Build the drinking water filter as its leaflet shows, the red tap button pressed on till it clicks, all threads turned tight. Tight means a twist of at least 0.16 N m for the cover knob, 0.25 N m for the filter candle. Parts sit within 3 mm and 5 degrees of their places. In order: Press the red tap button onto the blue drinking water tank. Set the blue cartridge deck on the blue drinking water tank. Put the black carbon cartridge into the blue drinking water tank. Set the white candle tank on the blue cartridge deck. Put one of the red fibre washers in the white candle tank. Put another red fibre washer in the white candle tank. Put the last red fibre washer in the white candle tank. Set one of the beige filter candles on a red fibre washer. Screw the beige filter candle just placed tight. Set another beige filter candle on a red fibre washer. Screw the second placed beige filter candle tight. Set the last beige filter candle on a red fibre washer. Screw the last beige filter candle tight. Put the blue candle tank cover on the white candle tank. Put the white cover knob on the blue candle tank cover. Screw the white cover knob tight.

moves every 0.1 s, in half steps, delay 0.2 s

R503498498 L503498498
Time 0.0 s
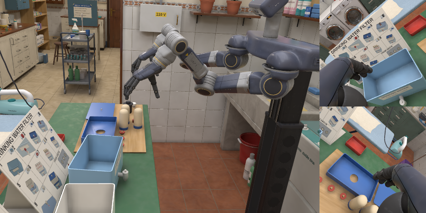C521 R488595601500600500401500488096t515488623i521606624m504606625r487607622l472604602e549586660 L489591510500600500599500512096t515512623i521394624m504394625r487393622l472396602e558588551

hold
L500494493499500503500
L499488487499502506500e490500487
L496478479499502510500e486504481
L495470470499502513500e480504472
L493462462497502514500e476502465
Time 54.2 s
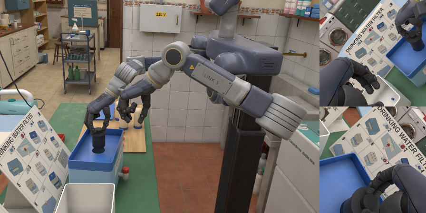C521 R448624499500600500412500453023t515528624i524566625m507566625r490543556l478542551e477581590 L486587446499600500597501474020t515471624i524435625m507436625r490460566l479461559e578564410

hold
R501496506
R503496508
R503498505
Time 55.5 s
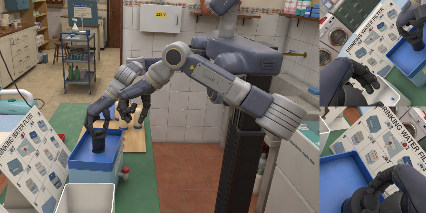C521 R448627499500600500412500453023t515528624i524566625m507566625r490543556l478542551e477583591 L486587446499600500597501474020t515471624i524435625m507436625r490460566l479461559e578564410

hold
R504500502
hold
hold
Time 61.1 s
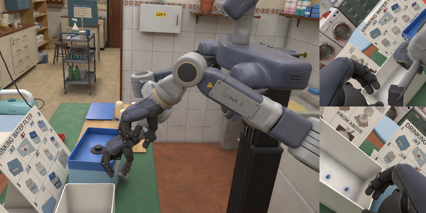C521 R475629437500600500401500490024t515527625i524566626m506566626r490540566l478539559e489582518 L491587410500600500597500475020t515471624i524435625m507436625r490460566l479461559e583564375

R502502503
R497516499
R490532499
R486542500500502500500
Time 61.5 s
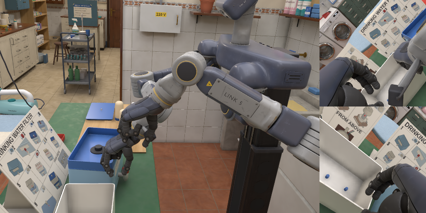C521 R475629438500600500401500490024t515527625i524566626m506566626r490540566l478539559e489582518 L491587411500600500597500475020t515471624i524435625m507436625r490460566l479461559e583564375

R487540501
R494522501
hold
hold
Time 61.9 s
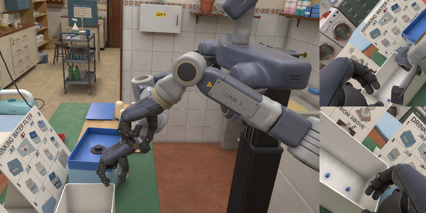C521 R472638437500600500400500491024t515527625i524566626m506566626r490540566l478539559e490587518 L491587411500600500597500475020t515471624i524435625m507436625r490460566l479461559e583564375

hold
hold
L501488502500498500500t500502500i500498500m500498500
L498476501500496500500
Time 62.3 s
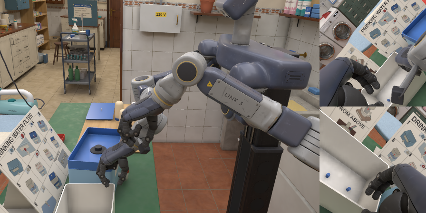C521 R472638437500600500400500491024t515527625i524566626m506566626r490540566l478539559e490587518 L491587411500600500597500475020t515471624i524435625m507436625r490460566l479461559e583564375

L489476497500494500500
L479488492500492500500
L462518484500490500500
L446544477500490500500e467510492
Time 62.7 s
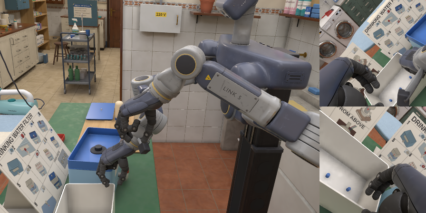C521 R472638437500600500400500491024t515527625i524566626m506566626r490540566l478539559e490587518 L489583410500600500598500478024t515473624i524434625m507434625r490460566l479461559e582562375

R501500502 L439562474500490500500e461512494
L436568474498490501500
L436570474498488501500
L437570475499488503500
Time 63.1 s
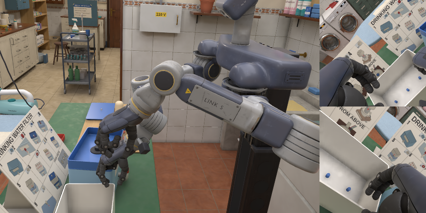C521 R471638437500600500400500491024t515527625i524566626m506566626r490540566l478539559e490587518 L479592405501600501599499485024t515473624i524433625m507434625r490460566l479461559e574563374

L437570475499490503500e454530498
L436570474498490501500e451526500
Re502502499 L435570472498488501500e447530502
L436572474498488501500e443538507
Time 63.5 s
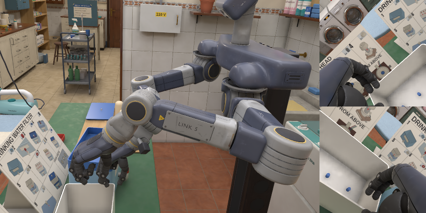C521 R471638437500600500400500491024t515527625i524566626m506566626r490540566l478539559e490587518 L463610398501600500600499494024t515473624i524433625m507434625r490460566l479461559e564569373

L436572474498488501500e447538510
L436570474499488503500e446532512
L440564476499490503500
L448558478498492501500
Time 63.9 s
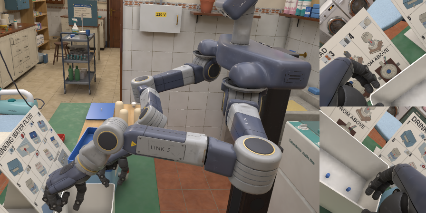C521 R471638437500600500400500491024t515527625i524566626m506566626r490540566l478539559e490587518 L448626391501600500600499503024t515473624i524433625m507434625r490460566l479461559e552576374

L462542484498494501500
L478526490499496503500
L491510496
hold
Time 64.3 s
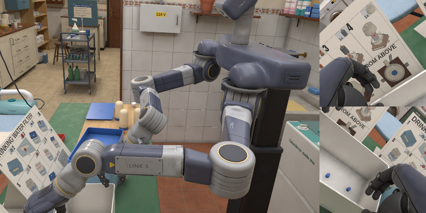C521 R471638437500600500400500491024t515527625i524566626m506566626r490540566l478539559e490587518 L438637386501600500600499508024t515473624i524433625m507434625r490460566l479461559e542582377

hold
L502498503500498500500
hold
L502498503
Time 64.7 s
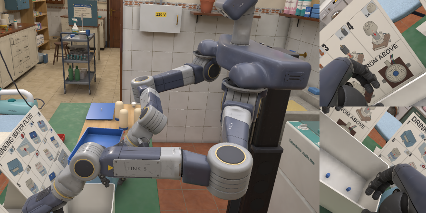C521 R472638437500600500400500491024t515527625i524566626m506566626r490540566l478539559e490587518 L437638386500600500600500509024t515473624i524433625m507434625r490460566l479461559e541583378

R502500503 L502500503
R504512502e501496497 L502510503500502500500
R504526500500502500500e506508494 L502524503
R503536501e507516493 L501536502498502501500
R503542501t500505500i500495500m500495500 L501542502t500495500i500503500m500505500
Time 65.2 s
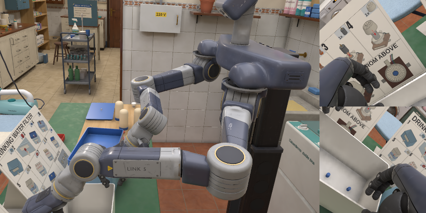C521 R472639437500600500400500491024t515527625i524566626m506566626r490540566l478539559e490587518 L437639386500600500600500509024t515473624i524433625m507434625r490460566l479461559e541583378

R503534501499500498500t500506499i500495499m500497499 L502536503i500504500
R504526502t500504500m500497500 L502524503i500504500
R502512503 L503510501t500497499i500501500m500502499
Rm500499500 Lt500492498i500503499m500504498r500499498l500500499
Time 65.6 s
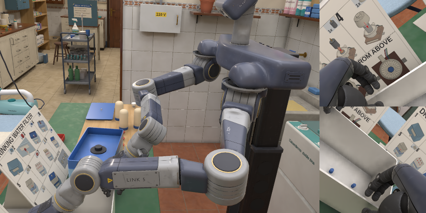C521 R472648436500600500400500492016t515531624i524562626m506563625r490540566l478539559e492591518 L437648386500600500600500508018t515469625i524436625m507438625r490460566l479461559e541588379

Lt499500500i500501500m500499500r500499500l500500501
Rt500505500i500497501m500495500 Lt500499501i500503501m500503501l500500501
Rt500506500i500496500 Lt500499501i500503501m500503501r500500501
Rt500506500i500495500m500495500 Lt500496500i500505500m500505500
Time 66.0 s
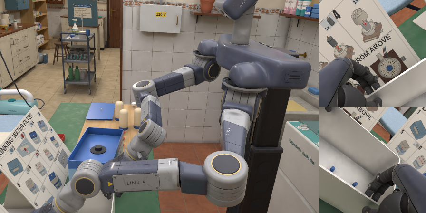C521 R472649436501600500400501492014t515532625i524561625m506562625r490540566l478539559e492592518 L437649386500600500600500508009t515464623i524439625m507441624r490459565l479461559e541589379

Rt500506500i500494500m500494500 Lt500495500i500506500m500505500
Rt500506500i500495500m500494500 Lt500496500i500506500m500505500
Rt500503499m500499499 Lt500496500i500506500m499500500
Rt500510496i499497498m500497497r500500499l501500499 Lt500497499i499503499m499503499l500500499
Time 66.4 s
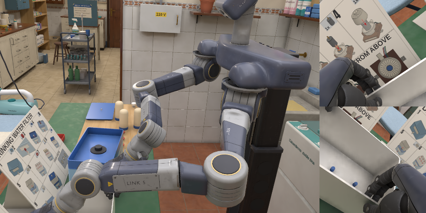C521 R472649436501600500400501492002t515538625i524556626m506555626r490540566l478539559e492592518 L437649386500600500600500508003t515462624i524444626m507445626r490459566l479461560e541589379

Rt501517493i498494497m499494496r500500497l501500497 Lt501489496i498506497m499506497r500500498l500500498
Rt502522491i497491496m499491495 Lt502482492i498509495m500510495r500500497l501500497
Rt502520492r500500497l500500497 Lt502480492i498510496m500510495r500500497
Rr500500497 Lm499510495r500500497l501499497
